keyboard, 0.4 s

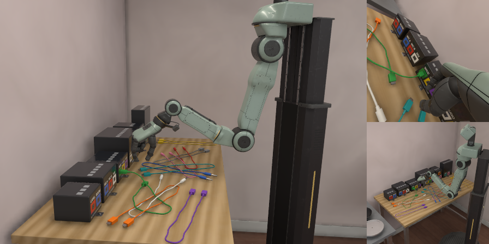R -177 438 1321, -11 98 16, -93 -5 -36, 17, tips 20 31 149, 20 81 150, 8 53 89, -13 48 80. Base. Camera 525, 0 20 98, 100 -1 0

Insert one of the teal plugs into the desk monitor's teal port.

> d11 f1 w24 k15 e25 l3
